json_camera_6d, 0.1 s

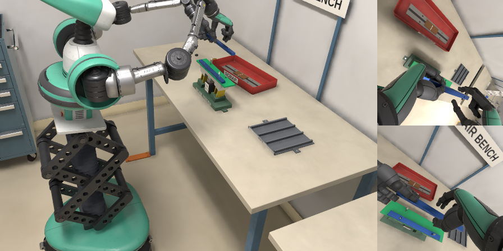R 142 -387 1568, -3 81 58, 92 -21 34, 32, tips 15 23 124, 24 70 125, 6 70 125, -10 40 66, -22 39 60. L 112 -417 1639, 38 67 -64, -33 -55 -77, 0, tips 15 -41 123, 23 -52 125, 6 -57 125, -10 -43 56, -22 -42 51. Base. Camera 1750, 2 -81 -58
{"right": {"position": [0.142, -0.387, 1.568], "rotation": [-0.402, -0.543, 0.737, 0.915, -0.212, 0.342], "gripper": 0.032, "thumb": [0.015, 0.023, 0.124], "index": [0.024, 0.070, 0.125], "middle": [0.006, 0.070, 0.125], "ring": [-0.010, 0.040, 0.066], "little": [-0.022, 0.039, 0.060]}, "left": {"position": [0.112, -0.417, 1.639], "rotation": [0.865, -0.502, -0.012, -0.330, -0.550, -0.767], "gripper": 0.000, "thumb": [0.015, -0.041, 0.123], "index": [0.023, -0.052, 0.125], "middle": [0.006, -0.057, 0.125], "ring": [-0.010, -0.043, 0.056], "little": [-0.022, -0.042, 0.051]}, "base": [0.000, 0.000, 0.000]}

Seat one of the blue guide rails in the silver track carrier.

{"right": {"position": [0.142, -0.385, 1.569], "rotation": [-0.402, -0.543, 0.737, 0.915, -0.212, 0.342], "gripper": 0.032, "thumb": [0.015, 0.024, 0.124], "index": [0.024, 0.070, 0.126], "middle": [0.006, 0.070, 0.126], "ring": [-0.010, 0.040, 0.065], "little": [-0.021, 0.039, 0.060]}, "left": {"position": [0.111, -0.418, 1.638], "rotation": [0.864, -0.504, -0.012, -0.332, -0.551, -0.765], "gripper": 0.000, "thumb": [0.015, -0.068, 0.109], "index": [0.021, -0.044, 0.122], "middle": [0.004, -0.031, 0.106], "ring": [-0.010, -0.042, 0.056], "little": [-0.022, -0.042, 0.051]}, "base": [0.000, 0.000, 0.000]}
